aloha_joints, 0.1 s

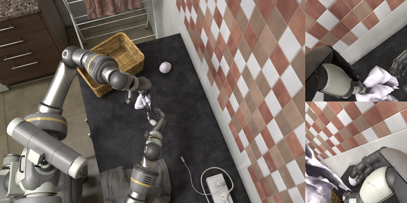R joints 112 11 -64 83 -86 30 -122, 733 217 235, -40 90 -19, 91 41 0, 24, tips 13 21 104, 18 57 105, 3 58 105, -11 58 102, -23 60 92. L joints -5 127 76 101 87 -90 61, 709 259 343, -1 0 -100, -95 -30 0, 0, tips 12 -33 106, 15 -43 106, 4 -41 106, -11 -38 102, -23 -40 92. Torso joints 83. Camera 708 -334 1529, 2 42 -91, 99 -10 -2
[-0.082, 2.219, 1.326, 1.756, 1.521, -1.577, 1.070, 0.00, 0.012, -0.033, 0.106, 0.015, -0.043, 0.106, 0.004, -0.041, 0.106, -0.011, -0.038, 0.102, -0.023, -0.040, 0.092, 1.951, 0.195, -1.115, 1.440, -1.501, 0.526, -2.127, 0.30, 0.013, 0.021, 0.104, 0.018, 0.057, 0.105, 0.003, 0.058, 0.105, -0.011, 0.058, 0.102, -0.023, 0.060, 0.092, 0.083]

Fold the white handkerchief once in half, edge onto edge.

[-0.081, 2.219, 1.326, 1.755, 1.521, -1.577, 1.070, 0.00, 0.014, -0.056, 0.097, 0.016, -0.030, 0.101, 0.004, -0.036, 0.103, -0.011, -0.039, 0.102, -0.023, -0.041, 0.092, 1.961, 0.172, -1.145, 1.438, -1.539, 0.498, -2.081, 0.30, 0.013, 0.021, 0.105, 0.018, 0.058, 0.105, 0.003, 0.057, 0.106, -0.011, 0.058, 0.102, -0.023, 0.060, 0.092, 0.083]
